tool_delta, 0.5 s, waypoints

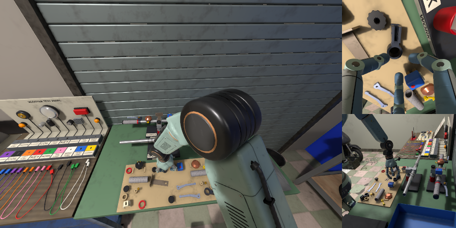R -25 679 322, 7 99 14, 81 -14 56, 40, tips 0 -28 147, 25 14 147, -24 14 147. Base. Camera 740, 0 64 77, 100 0 0

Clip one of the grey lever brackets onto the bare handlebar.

R506486530500500500501i500500500m500500500 B500500500
